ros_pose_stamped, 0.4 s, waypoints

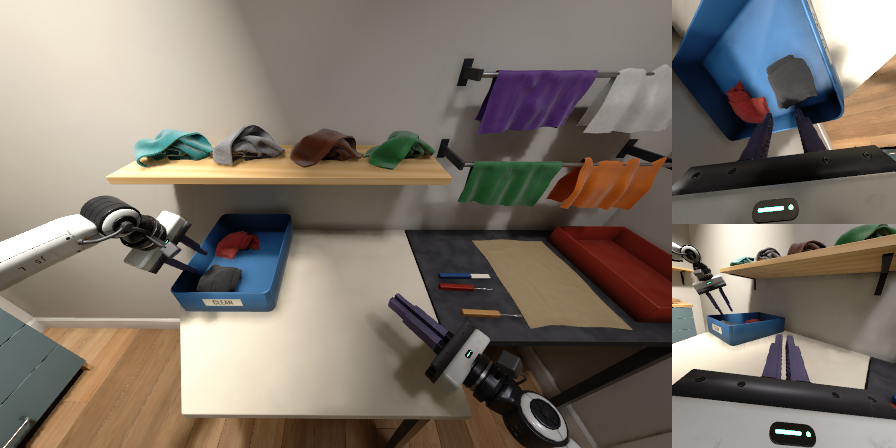R 443 -137 132, 78 63 0, 63 -78 -7, 7. L 592 391 112, 44 -1 -90, -84 34 -42, 42. Base. Head 0 38. Camera 157 0 576, 79 0 -61, 0 -100 0
right_pose: {position: {x: 0.4434, y: -0.1366, z: 0.1321}, orientation: {x: -0.675, y: -0.211, z: -0.657, w: 0.260}}
right_gripper: {position: 0.0074}
left_pose: {position: {x: 0.5915, y: 0.3910, z: 0.1120}, orientation: {x: -0.557, y: 0.799, z: -0.134, w: 0.182}}
left_gripper: {position: 0.0415}
base: {forward: 0.0000, left: 0.0000, turn_left: 0.000}
head: {pan: -0.002, tilt: 0.659}

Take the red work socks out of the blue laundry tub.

right_pose: {position: {x: 0.4433, y: -0.1364, z: 0.1322}, orientation: {x: -0.675, y: -0.211, z: -0.657, w: 0.260}}
right_gripper: {position: 0.0087}
left_pose: {position: {x: 0.6297, y: 0.3854, z: 0.1105}, orientation: {x: -0.348, y: 0.908, z: -0.084, w: 0.220}}
